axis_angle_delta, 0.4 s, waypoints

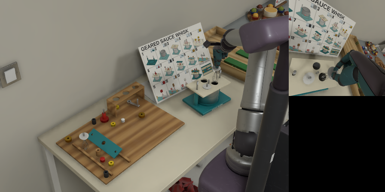R 502 -418 219, -1 1 -100, 79 -61 -1, 0, tips 16 38 124, 16 57 125, 7 44 67, -10 42 59, -22 41 53. Base. Camera -365 906 1248, 57 -55 -62, -70 -71 -1

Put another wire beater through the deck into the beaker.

position: -0.1 0.2 -3.5; rotation: -0.83 -0.56 0.02 2.0; thumb: 0.1 0.5 -0.1; index: 0.1 -0.4 -0.1; middle: 0.0 0.0 0.0; ring: 0.0 -0.1 0.1; little: 0.0 0.0 0.0
base: 0.0 0.0 0.0
